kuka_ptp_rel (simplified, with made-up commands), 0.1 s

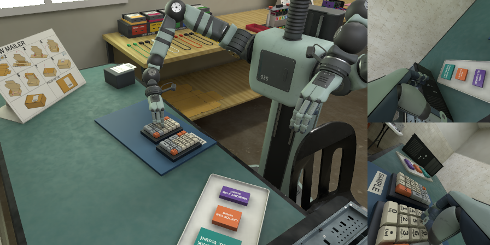R joints 133 47 2 107 -26 -21 -80, 489 -221 57, 10 32 -94, 55 77 32, 0, tips 18 37 68, 14 41 105, 5 37 62, -9 33 56. L joints 168 52 49 115 74 -19 -33, 442 280 308, 0 0 -100, -100 0 0, 81, tips 13 10 103, 18 -89 104, 3 -89 105, -11 -90 102. Torso joints 593. Base. Camera 1069 532 686, -57 -62 -55, -74 67 2

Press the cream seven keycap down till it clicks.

R: PTP_REL {A1 -0.57, A2 0.06, A3 0.13, A4 -0.47, A5 -0.20, A6 -0.15, A7 -0.09}
L: PTP_REL {A1 -0.11, A2 0.00, A3 -0.05, A4 -0.08, A5 -0.07, A6 0.06, A7 -0.07}
